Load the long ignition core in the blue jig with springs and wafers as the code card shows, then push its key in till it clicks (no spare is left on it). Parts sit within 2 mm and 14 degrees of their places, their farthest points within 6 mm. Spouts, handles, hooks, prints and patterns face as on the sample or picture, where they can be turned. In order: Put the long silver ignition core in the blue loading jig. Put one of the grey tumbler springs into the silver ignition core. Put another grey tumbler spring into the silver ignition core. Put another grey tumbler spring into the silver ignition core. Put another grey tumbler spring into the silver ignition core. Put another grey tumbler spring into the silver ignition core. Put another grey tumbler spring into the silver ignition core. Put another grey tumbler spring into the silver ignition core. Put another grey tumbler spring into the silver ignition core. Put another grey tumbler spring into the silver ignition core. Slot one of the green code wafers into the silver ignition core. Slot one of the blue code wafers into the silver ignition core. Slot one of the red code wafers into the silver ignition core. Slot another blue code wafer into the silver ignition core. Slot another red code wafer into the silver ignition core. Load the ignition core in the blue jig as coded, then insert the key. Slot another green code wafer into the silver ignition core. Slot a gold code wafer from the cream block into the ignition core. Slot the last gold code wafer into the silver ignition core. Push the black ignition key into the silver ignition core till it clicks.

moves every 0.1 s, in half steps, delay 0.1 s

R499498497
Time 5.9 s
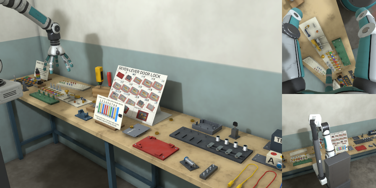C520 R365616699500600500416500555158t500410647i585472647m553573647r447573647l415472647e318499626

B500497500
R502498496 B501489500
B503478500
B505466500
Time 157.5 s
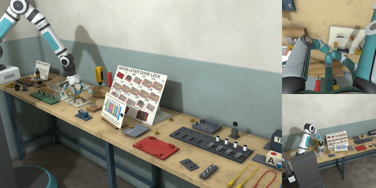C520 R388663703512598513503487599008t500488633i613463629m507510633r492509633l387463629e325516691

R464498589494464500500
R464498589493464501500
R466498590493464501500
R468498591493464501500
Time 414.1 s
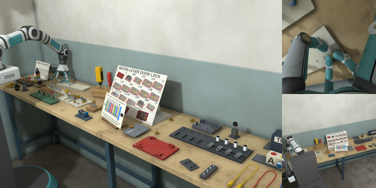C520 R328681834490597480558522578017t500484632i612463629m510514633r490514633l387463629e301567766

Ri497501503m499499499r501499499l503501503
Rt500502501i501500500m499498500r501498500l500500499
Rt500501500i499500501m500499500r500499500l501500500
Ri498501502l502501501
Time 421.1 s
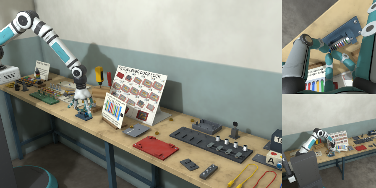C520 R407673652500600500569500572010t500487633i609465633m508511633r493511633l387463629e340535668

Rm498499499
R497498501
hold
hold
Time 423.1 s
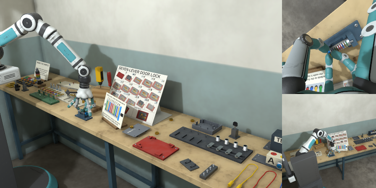C520 R407674652489599488568516571010t500487633i609465633m508510633r492511632l387463629e343539672

R497498503
R495498502
Rr501499500
R497500501m499501499
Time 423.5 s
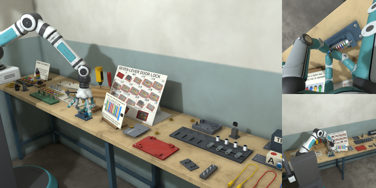C520 R406674653489599488568516571010t500487633i609465633m507510632r492511633l387463629e343539672

hold
hold
R498498499m499500500
R499498497r502500499
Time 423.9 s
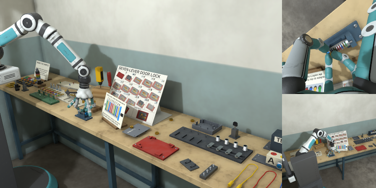C520 R406674653489599488568516571010t500487633i609465633m508511632r492510633l387463629e343539673

R501500498
hold
R497502501
Rr501500499
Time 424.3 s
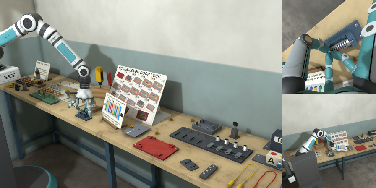C520 R407674653489599488568516571010t500487633i609465633m508511632r492510633l387463629e343540672

hold
R498498499r501501499
hold
hold
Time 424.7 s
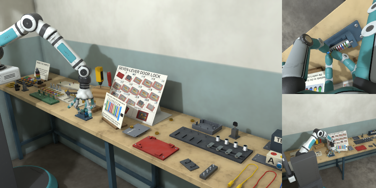C520 R407675653489599488568516571010t500487633i609465633m508511632r492511632l387463629e343540672

hold
hold
Rm499500500r502500500
R496500500
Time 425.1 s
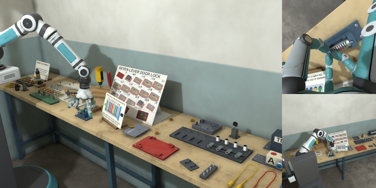C520 R407675653489599488568516571011t500487633i609465633m508511632r492511632l387463629e343540672

Rr502499500
R498500499m498499500
hold
hold
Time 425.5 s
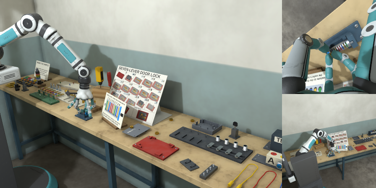C520 R406675653489599488568516571010t500487633i609465633m508511633r492511633l387463629e344540672

hold
hold
R496498499t500499500m499501500r501501499
R494496498t500495500m502504500r498504499
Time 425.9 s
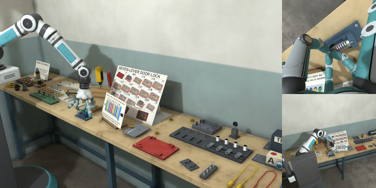C520 R406675653489599488568516571010t500487633i609465633m508510633r492510633l387463629e344540672

R496488499m503506500r498505499
R501478503m503506499r497505499
R506474511m502502500r498502500
R509474514r499500501
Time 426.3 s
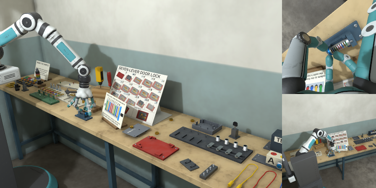C520 R406672653489599488568516571021t500482633i609465633m510516632r490515632l387463629e343538672

R509480514
R508486512m500499500
R503492508
hold
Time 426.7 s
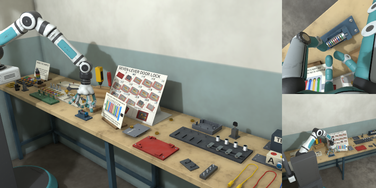C520 R409669656489599488568517571021t500482633i609465633m511515633r489515633l387463629e342537674

hold
R498488499
R498478499
R498466499
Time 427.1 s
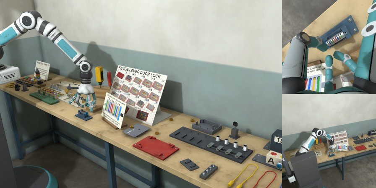C520 R409667656489599488568516571020t500482633i609465633m511515633r489515633l387463629e342537674

R498462499
R497464501
R497470501
R498482499
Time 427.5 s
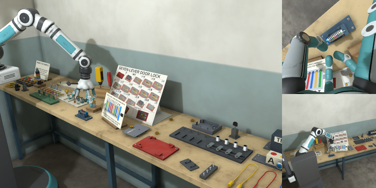C520 R409660656489599488568516571020t500482633i609465633m511515633r489515633l387463629e339533675

R498492499
hold
hold
Rt500497502i502499497m502502502r498502502l501500501
Rt500482511i496501502m510514511r490514511l508502506
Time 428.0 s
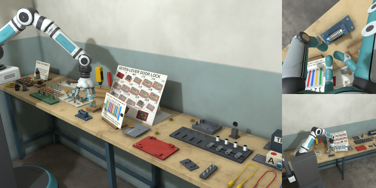C520 R409659656489599488568516571021t500482633i609465633m511515633r489515633l387463629e339531675

Rt500458518i487504509m526536518r474535518l517506513
Rt500443512i484505510m534548512r466547512l523508515
Rt500449502i487504507m531543502r469543502l520507512
Rt500469496i494502502m519526496r481527496l512504506
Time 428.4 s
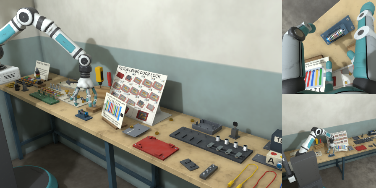C520 R409659656489599488568516571100t500441651i594470644m534547651r466546651l402468640e339531675

Ri499500499
Ri502499498r497504498
Rt500498499i503499497l501500500
R498490499t500508499i499500497m498498499r501498499l504501500
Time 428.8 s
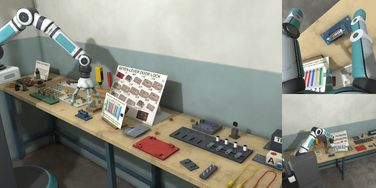C520 R409659656489599488568516571158t500411647i583473649m552572647r448572647l414472646e339531675

R497478501499500497500t500512500i496501497m496495500r504495500l507502500
R497462503498498495500t500512500i493502497m495493500r505493500l509503500
R499448508497498492500t500508500i494502498m494492500r506492500l509503500
R499432514494498487500t500506500i493502499m494491500r506491500l510503500
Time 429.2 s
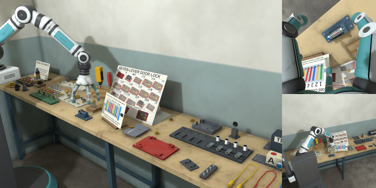C520 R409653656491599487568516572144t500423647i577475647m548566647r452566647l423475647e336528675

R501418520491496484500t500504500i492503500m494491500r506491500l510503500
R500408526489494478500t500504500i491503500m494491500r506491500l510503500
R503402531488494476500t500505500i490503500m494491500r506491500l510503500
R505406541486494475500t500506500i490503500m494491500r507491500l511504500
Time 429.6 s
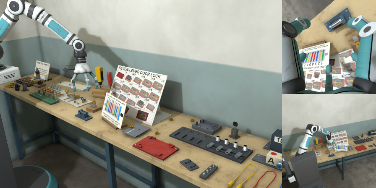C520 R410635661506598480568511573122t500429647i567478647m540555647r460555647l435479647e326517680

R508416555485494473500t500507500i490503500m493491500r507491500l511504500
R512436572483494472500t500507500i489504500m493491500r507491500l511504500
R516458588483494472500t500508500i489504500m493491500r507491500l511503500
R519478598483494472500t500508500i489504500m493491500r507491500l511503500
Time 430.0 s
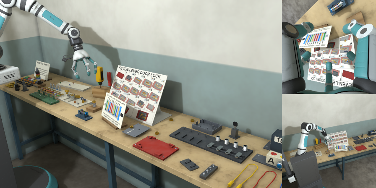C520 R413619674526592470566506575098t500438647i554482647m532544647r468544647l448483647e312507687

R520492601485494473500t500508500i489503500m493491500r507490500l511504500
R520500601484494474500t500509500i489503500m493490500r507490500l511504500
R521502599486494475500t500510500i489503500m493490500r507490500l511504500
R520500594487496478500t500511500i489504500m493491500r507491500l511503500
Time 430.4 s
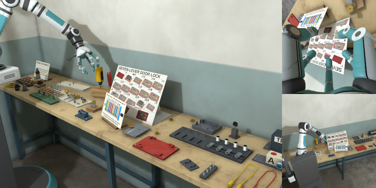C520 R418618695545580461563503577072t500449647i541486647m524533647r476533647l461487647e311506697

R518498585488496480500t500511500i494502500m497495500r503495500l505502500
R514500572491496484500t500511500i494502500m498496500r502496500l505501500
R512498561494498487500t500511500i495502500
R509500547495498491500t500506500
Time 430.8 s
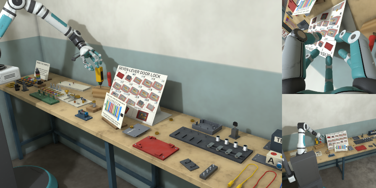C520 R422618713556570456561500579052t500463647i532489647m519526647r481526647l469490647e314510706

R509500538496498494500t500502499i497501499m498498499r502498499l502501499
R504498523t500502500i499500500m499500500r501500500l500501500
R500498511t500502500
Rm500501500
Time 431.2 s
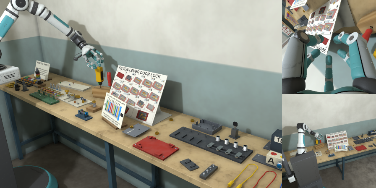C520 R424617720559567455561500579046t500467646i529491647m518524647r482524647l471491647e316513711

R499498497
hold
B500499500
B499496500
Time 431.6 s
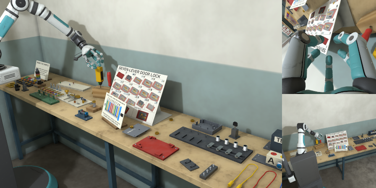C520 R424617721559567455561500580046t500469647i529490647m518525647r482525647l470491647e316513711

B497491500
B496485500
B495480500
B494475500
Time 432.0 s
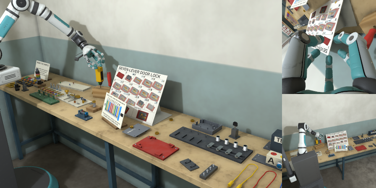C520 R427617717559567455561500580046t500469647i529490647m518525647r482525647l470491647e318513708

B493471500
B491466500
B490462500
B489459500
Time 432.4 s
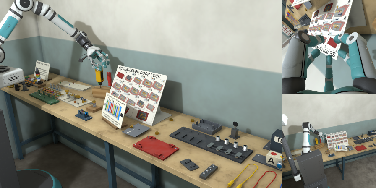C520 R437617707559567455561500580046t500469647i529490647m518525647r482525647l470491647e327513699

B488455500
B488452500
B487448500
B486446500
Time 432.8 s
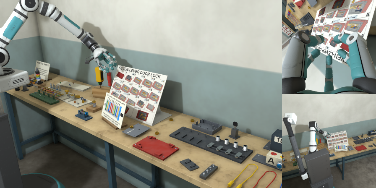C520 R450617691559567455561500580046t500469647i529490647m518525647r482525647l470491647e340513684

B485443501
B485441501
B484439500
B484438500
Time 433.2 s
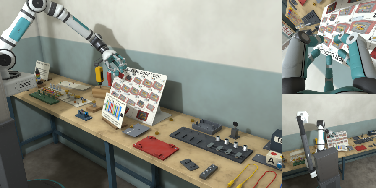C520 R467617672559567455560500580046t500469647i529490647m518525647r482525647l470491647e357513665

B484438500
B484437500
B484437500
B484437500
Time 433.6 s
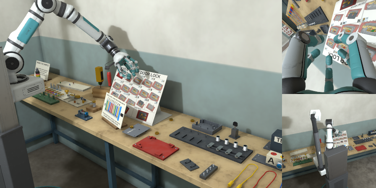C520 R484617654559567455561500580046t500469647i529490647m518525647r482525647l470491647e375513644

B484438500
B484439500
B485441500
B485443500
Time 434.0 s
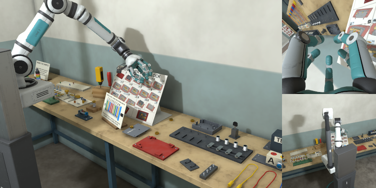C520 R503618633559567455560500580046t500469647i529490647m518525647r482525647l470491647e394513623

B486445500
B486448501
B487451501
B488454500
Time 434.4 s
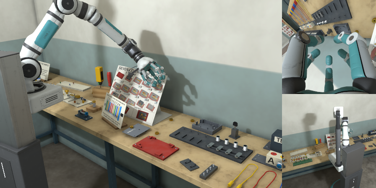C520 R521618613559567455560500580046t500469647i529490647m518525647r482525647l470491647e410513605

B489458500
B490462500
B491466500
B493470500
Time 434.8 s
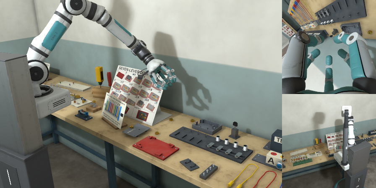C520 R533618599559567455560500580046t500469647i529490647m518525647r482525647l470491647e423513591

B494475500
B495479500
B496484500
B497489500
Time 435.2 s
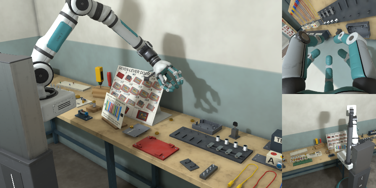C520 R541618591559567455560500580046t500469647i529490647m518525647r482525647l470491647e431513582

hold
B500496500
B501488500
B501475500
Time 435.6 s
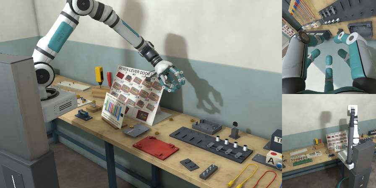C520 R542617590559567455560500580046t500469647i529490647m518525647r482525647l470491647e433513580

R505502493500500500500 B502462500
B502451500
B503443500
B503438500
